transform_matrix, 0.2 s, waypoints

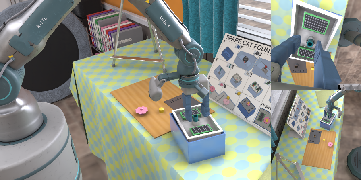R 564 -168 126, 0 1 -100, -95 32 0, 44. Camera 42 -838 726, 38 79 -49, 86 -49 -13
matrix: -0.325 -0.946 0.001 0.564 -0.946 0.325 0.010 -0.168 -0.010 0.002 -1.000 0.126; gripper: 0.044

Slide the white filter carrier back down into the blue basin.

matrix: -0.325 -0.946 0.002 0.564 -0.946 0.325 0.010 -0.168 -0.010 0.001 -1.000 0.106
